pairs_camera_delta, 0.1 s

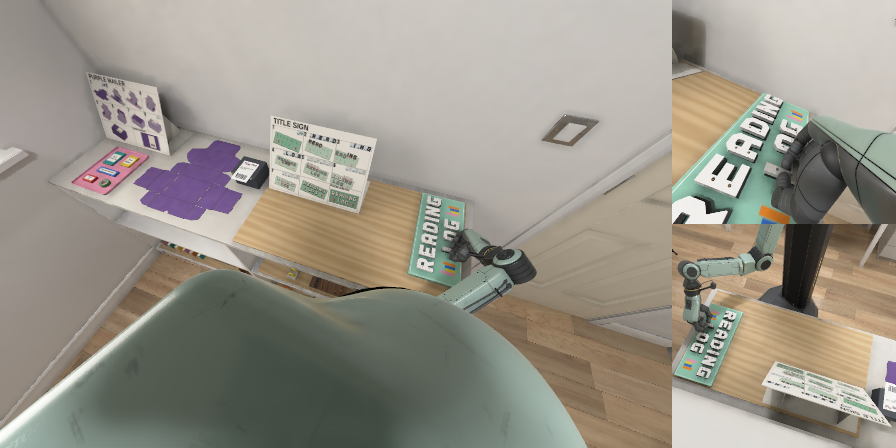R 420 97 817, -24 42 88, 41 -78 48, 0, tips 22 42 129, 24 68 131, 8 54 75, -14 52 67. Base. Head 41 58. Camera 792, 0 -52 -85

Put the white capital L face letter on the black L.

position x=+1 y=+0 z=+3 grip=-1 thumb thumb_x=+1 thumb_y=+10 thumb_z=-5 index index_x=+1 index_y=-9 index_z=-5 middle middle_x=+0 middle_y=+0 middle_z=+0 ring ring_x=+0 ring_y=+0 ring_z=+0 | base forward=+0 left=+0 turn_left=+0.0
